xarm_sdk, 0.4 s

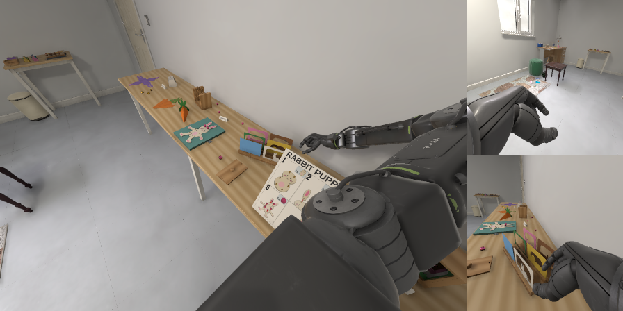R 311 -625 172, 35 46 -81, 80 -60 1, 14, tips 13 20 104, 13 58 105, 5 36 62, -8 33 56, -18 32 50. L 379 426 81, 56 -43 -71, -61 -79 -1, 14, tips 12 -20 105, 13 -58 105, 6 -37 62, -8 -34 55, -18 -33 50. Base. Head -40 46. Camera 112 -53 670, 53 -45 -72, -64 -77 0
right.set_servo_cartesian([311.3, -625.4, 172.0, 179.2, -35.6, 53.9])
right.set_gripper_position(153)
right.move_thumb(12.6, 20.2, 104.5)
right.move_index(12.7, 58.2, 105.2)
right.move_middle(5.0, 36.3, 62.4)
right.move_ring(-8.3, 33.4, 56.0)
right.move_little(-17.8, 32.2, 50.0)
left.set_servo_cartesian([379.5, 426.2, 81.2, -179.4, -44.8, -38.0])
left.set_gripper_position(151)
left.move_thumb(12.5, -20.4, 104.5)
left.move_index(12.7, -57.9, 105.3)
left.move_middle(5.5, -36.7, 61.9)
left.move_ring(-8.3, -33.6, 55.4)
left.move_little(-17.6, -33.1, 50.1)
base.move(0.0, 0.0, 0.0)
head.move(-40.0, 46.0)

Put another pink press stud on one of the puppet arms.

right.set_servo_cartesian([311.5, -624.9, 158.1, 179.2, -34.7, 53.8])
right.set_gripper_position(152)
right.move_thumb(12.9, 20.3, 104.1)
right.move_index(12.8, 58.9, 104.7)
right.move_middle(4.9, 36.4, 61.7)
right.move_ring(-8.3, 33.3, 56.0)
right.move_little(-17.7, 32.3, 49.3)
left.set_servo_cartesian([379.3, 426.5, 81.1, -179.5, -44.8, -37.9])
left.set_gripper_position(149)
left.move_thumb(12.7, -20.2, 104.5)
left.move_index(12.4, -57.2, 105.2)
left.move_middle(5.5, -37.0, 61.4)
left.move_ring(-8.4, -33.6, 55.5)
left.move_little(-17.5, -33.0, 49.9)
base.move(-0.1, -0.1, 0.0)
